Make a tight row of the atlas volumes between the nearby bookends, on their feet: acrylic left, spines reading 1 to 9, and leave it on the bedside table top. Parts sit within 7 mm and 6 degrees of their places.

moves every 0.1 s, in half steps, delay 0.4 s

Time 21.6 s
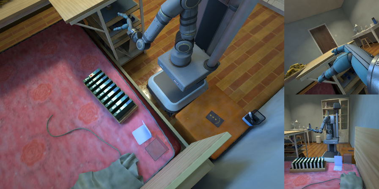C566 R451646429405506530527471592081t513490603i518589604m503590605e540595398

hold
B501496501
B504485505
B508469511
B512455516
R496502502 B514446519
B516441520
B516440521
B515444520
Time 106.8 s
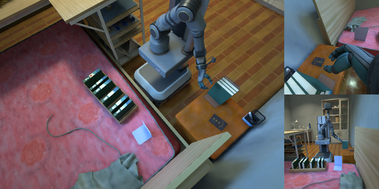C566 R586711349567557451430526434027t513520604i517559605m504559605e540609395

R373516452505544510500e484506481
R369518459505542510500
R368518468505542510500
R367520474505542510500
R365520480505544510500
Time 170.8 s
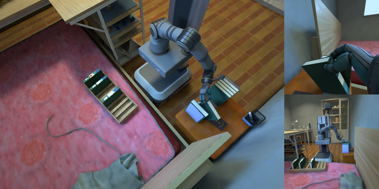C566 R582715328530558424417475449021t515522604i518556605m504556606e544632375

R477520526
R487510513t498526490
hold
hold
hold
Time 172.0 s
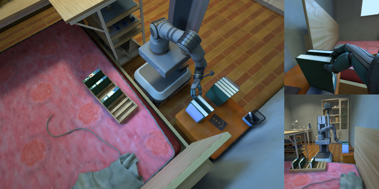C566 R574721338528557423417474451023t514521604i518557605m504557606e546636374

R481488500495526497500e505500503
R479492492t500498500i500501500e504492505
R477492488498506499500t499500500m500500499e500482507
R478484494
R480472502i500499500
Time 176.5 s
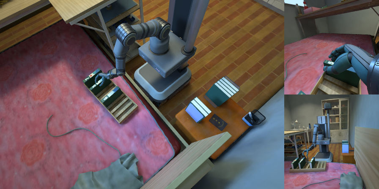C566 R394731378443561445427492567031t513518604i518561605m503562606e466634390

R409536546501510498500
R425552516
R447556491
R465548484500502500500
R483528485
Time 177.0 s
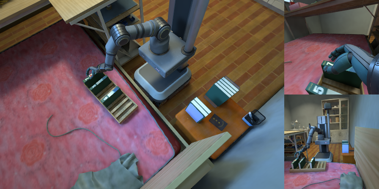C566 R372735395439563452434493575031t513518604i518561605m503562606e457643398

hold
hold
hold
R500500500
hold
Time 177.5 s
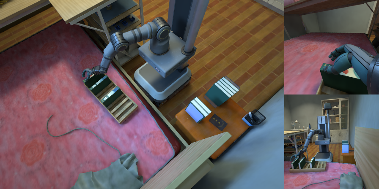C566 R362744395438563454436493577031t513518604i518561605m503562606e455655398

R497506498t500496500i500504500m500503500
R489516491
R485526486t500497500i500503500
R483532485
R488534488
R494534494
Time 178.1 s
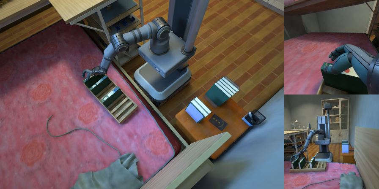C566 R362745394438563454436494577036t513515604i518564606m503564606e455656398

R498526499
hold
R500506500
hold
hold
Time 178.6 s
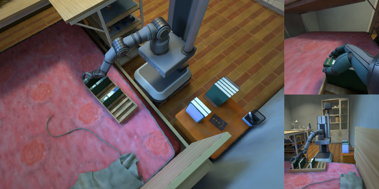C566 R359752392438563454436493577038t513514604i518565606m503565606e455665399

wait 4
R500500500
hold
hold
R500500500500506500500t500506500i500495500m500494500
R500498500498510499500
R500498500498512499500i500494500m500494500
R500500500498510499500t500504500i500494500m500499500
R500500500t500499500i500498500m500498499
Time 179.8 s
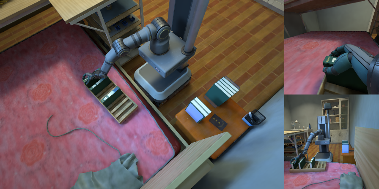C566 R359753392438563454436493577037t513514604i518564606m503564606e455666399

Rt501510498i500494498m500495498
R500500500498500499500t502520494i499488496m500492497
R501498503498498499500t503528490i499483494m500490496
R504492505497498501500t503526491
R508480510496498502500t503526491m501489497
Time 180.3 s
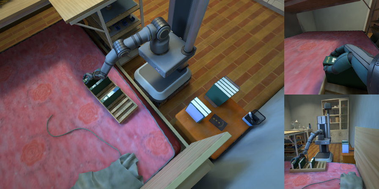C566 R359753392435563457441494581028t513518605i518559606m503560606e455666397

R518456517494500506500
R528432526493500508500
R536410529492500509500e507402497
R538394530492500509500
R534378525
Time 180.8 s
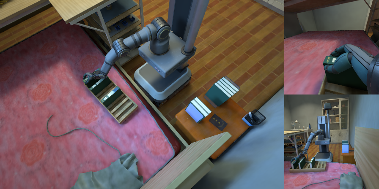C566 R360752393436562455440496580025t512521604i517557605m503559605e455663398

R528364524
R523354521499500502500
R521350520
R521354520
R522364518
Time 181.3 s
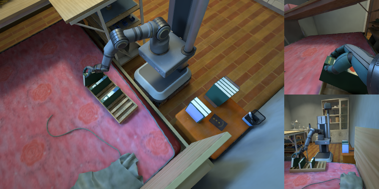C566 R367732399432556453441496580025t512521604i517557605m504558606e458640399

R517390515
R513420510
R507454504t505527490
hold
hold
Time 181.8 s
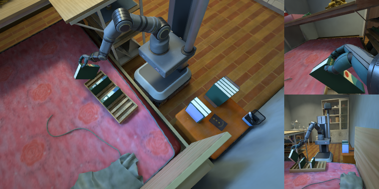C566 R372703403432556453441496580024t511521604i517557605m504558606e470617404

hold
R511492490500498500500
R523490477500494500500
R549482450501490503500
R570478430501486503500
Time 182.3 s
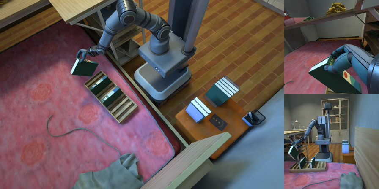C566 R373696404432556453441496580024t512521604i517557605m504558606e473614405

R586472411501482503500
R594472405502480501500
R597470400502480501500
R598470398502478501500t506527490i500484495
R598470398501476503500
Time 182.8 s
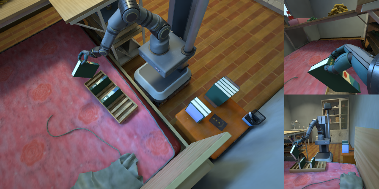C566 R381693395434555449436495577024t512521604i517557605m504558606e480609404

R597470400501476503500
R598470398501476503500
R597468400501476503500
R597468400502474501500
R599468401502474501500
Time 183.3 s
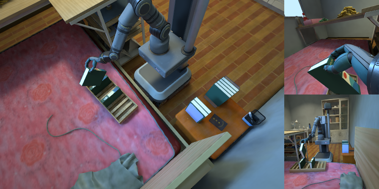C566 R402687374442555440425493566024t514521604i517557605m504558606e492602405

R601470405502474501500
R603470406501474503500
R606470409501472503500
R608470413501472503500
R614472419501472503500
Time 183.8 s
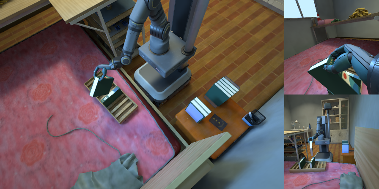C566 R423681353453555431415491552024t514521604i518557605m504558606e502598408

R617472425501474503500
R620472432501474503500t502526490m499491496
R623472438502474501500
R626472445502472501500
R631472453502472501500
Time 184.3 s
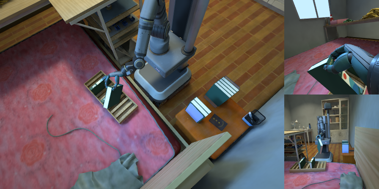C566 R446676334466555424407489534024t514521604i518557605m504558606e508597410

R633474461501472503500
R636474467501472503500
R636474475501472503500
R637474482502472501500
R637476489502472501500
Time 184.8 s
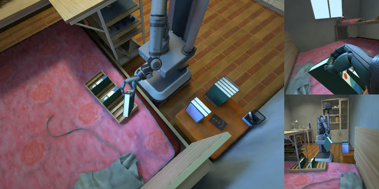C566 R473671322480556419402488516024t513521604i517557605m502558605e513596413

R639476494502472501500
R640476500501474503500
R641478503501474503500
R640480504501474503500
R640480507502474501500
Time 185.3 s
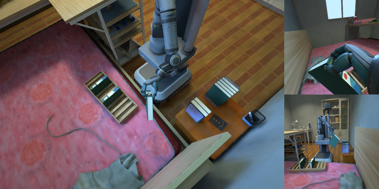C566 R502666317495556417401486496024t513521604i517557605m502558605e516595417

R638480511502474501500
R639482513502476501500
R639484513501476503500
R641484514501478503500t501526490m501491497
R641484517501478503500e532512466
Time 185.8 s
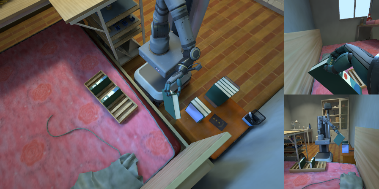C566 R533662317509557418404484478024t513521604i517557605m502558605e519595416

R639486520502480501500e538516464
R638486522502480501500
R638488522502482501500
R635492520500482500500
R629502519500484500500
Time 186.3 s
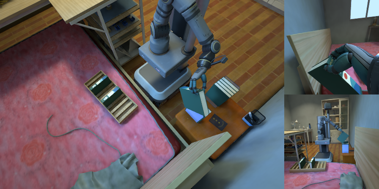C566 R563659320521558421409482463024t512521604i517557605m503558606e525598409

R605526512499486502500
R580554503499490502500
R549584492
R530606485
R517618480
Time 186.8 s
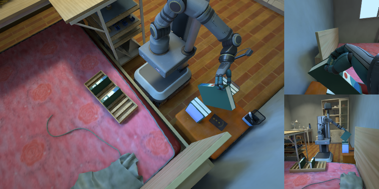C566 R592659325530559425414482451024t512521604i517557605m503558606e535604399

R514622480
R511620481
R511616481
R510602483
R508584486
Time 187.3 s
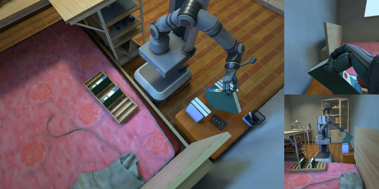C566 R602678323532559426416481449024t512521604i517557605m503558606e546616389

R505558491
R502538497
R499518497
hold
hold
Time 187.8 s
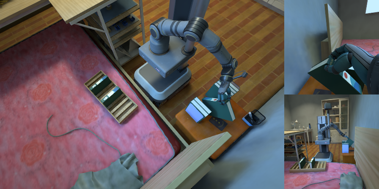C566 R605701319532559426416481449024t512521604i517557605m503558606e554630383

hold
Rt504526491m500490496
hold
hold
R498494503
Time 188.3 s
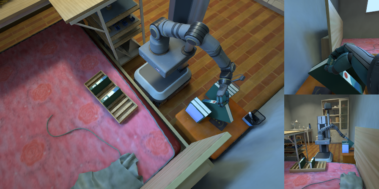C566 R605705318532559426416482449024t512521604i517557605m503558606e554632383

hold
hold
R497496501
hold
hold
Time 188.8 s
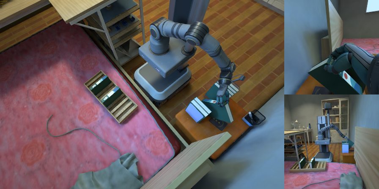C566 R605705318532559426416482449024t513521604i517557605m502558605e554632383

R489500498499500502500
R483506497498500503500
R473512495497500505500
R470514496496500507500
R470516496496500507500
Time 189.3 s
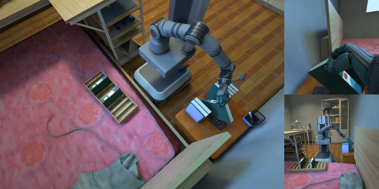C566 R605705318532559426416482449024t513521604i517557605m502558605e554632383

R474516496
R483516497498500503500
R488516500
R489512507t501527490
R484508519499500502500
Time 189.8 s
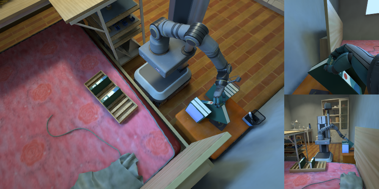C566 R600708317530559425417477449024t513521604i517557605m502558605e554633382

R474506536
R466506549
R458510559499500502500t499526490
R454514561e502484513
R452520560e504490512
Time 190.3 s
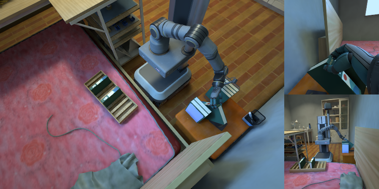C566 R597711318530558424417476449024t514521604i517558605m502557605e554633382

R453524558501502503500
R453530556500502504500
R454534554t497526491
R458534547
R463530538501502503500
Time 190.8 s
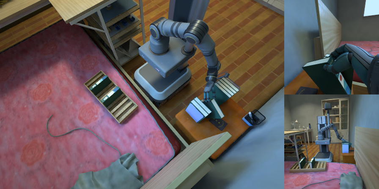C566 R589714330530558424418475449024t515521604i517558605m502557605e553629384

R476520525
hold
Rt497526490m502491496
hold
hold
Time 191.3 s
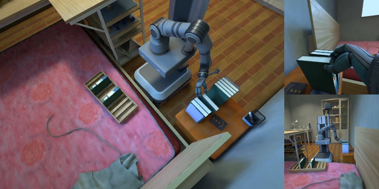C566 R580720340528558423418474450024t514521604i517558605m502557606e555631384

R500502500500502500500t498513496i500491498m500495498
R501502503500504500500t501500500i500499500m499500500
R501502505498508499500t500499500i500501500m499501500
R500500507498512499500t500499500i500502500m499502500
R498494511498522496500t499499500i500502500m500502500
R493490512496532495500t499498500i500502500m500502500
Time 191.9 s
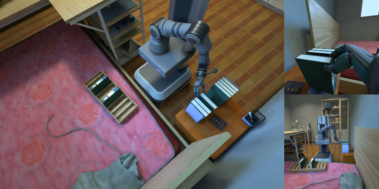C566 R580721341528558423417474450025t514520604i518558605m503558606e555632384

R488488509494534494500t500497500i500503500m500503500
R483490501496526495500t500497500
R478492494498516496500i500501500
R476492490
R477480496i500499500
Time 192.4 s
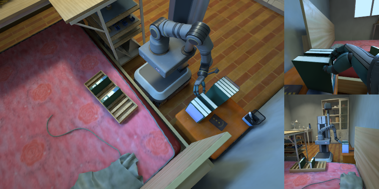C566 R579720343518556419411475463031t514517604i518562605m503561606e557634384

R482466503t499500500
R481450512t499501500m501499499
R473446514500504500500
R446458500501510498500
R416478485502516497500
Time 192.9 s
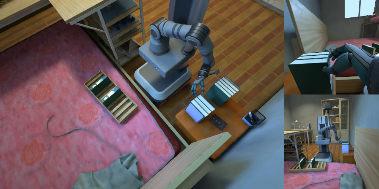C566 R575718342511555417407476472036t514515604i518563605m503563606e555632383

R388498468502520497500
R373508463502524497500
R367514462503526495500
R366516464503528495500
R364518465503530495500
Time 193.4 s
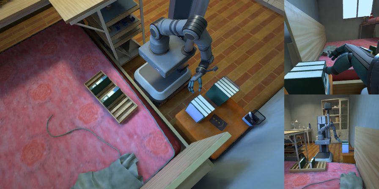C566 R565710342507555417405477477034t513516604i518563605m504562605e547623384

R363518467503530495500
R363518472504530493500
R361520475504530493500
R362520481504532493500
R362522485503532495500
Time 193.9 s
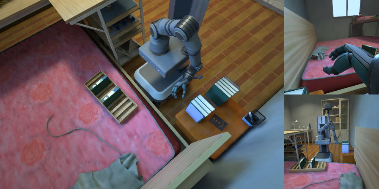C566 R537713334493557418402481495034t513516604i518563605m504562605e536621379

R361522494503532495500
R359522502504532493500
R360520512504532493500
R362520520504532493500
R365522527503530495500
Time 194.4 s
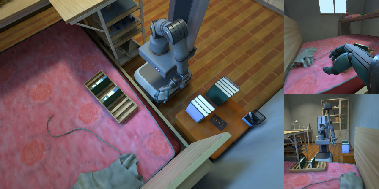C566 R508718330478559423403485517034t513516604i518563605m504562605e525621375

R366522534503530495500
R367522539503530495500
R367522544504532493500
R368522545504532493500
R369522547504530493500
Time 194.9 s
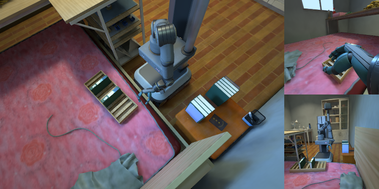C566 R478723333464563431408489538034t513516604i518563605m504562605e513623372

R369522547503530495500
R369524547503530495500
R367522544503528495500
R368522542503526495500
R370524539503524495500
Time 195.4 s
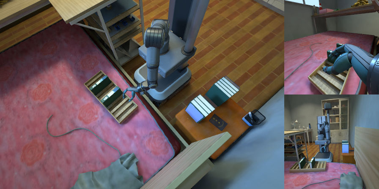C566 R450728342452566442418491557034t513516604i518563605m504562605e500626372

R375528530503522495500
R392544512502518497500
R415556494
R443556482
R465546481
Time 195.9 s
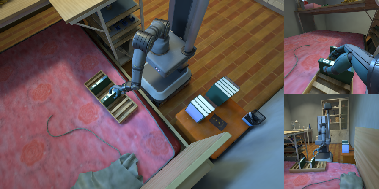C566 R422733351444569454431492572034t513516604i518563605m504562605e487632373

R482528487500500500500
hold
hold
hold
hold
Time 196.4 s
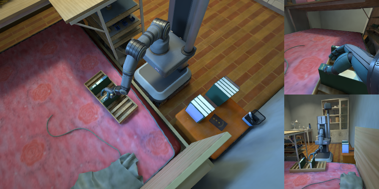C566 R407743350443570458435493576034t513516604i518563605m504562605e480645372

hold
hold
R500500500
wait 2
R494510494t499499500i500501500m500501500
R487520487
R483532485
R487536487
R492536493
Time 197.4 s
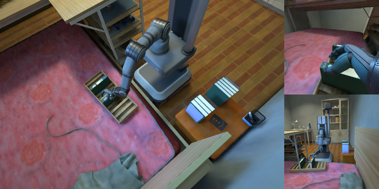C566 R407745349443570458435493576034t513516604i518563605m504562605e480646372

R495532497
R498520499e502520497
Re505510496
hold
hold
